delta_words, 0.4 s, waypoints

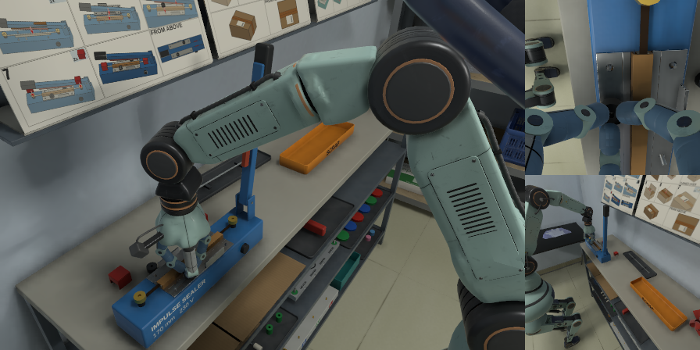R -131 557 505, 0 100 1, -37 -1 93, 9, tips 0 -12 143, 11 6 145, -12 4 145. Base. Camera 1489, 1 57 82, 100 -1 0

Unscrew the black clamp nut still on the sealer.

R down 3 near 1 ccw 51 close 9t500506497i487493492m515494491 B500500500
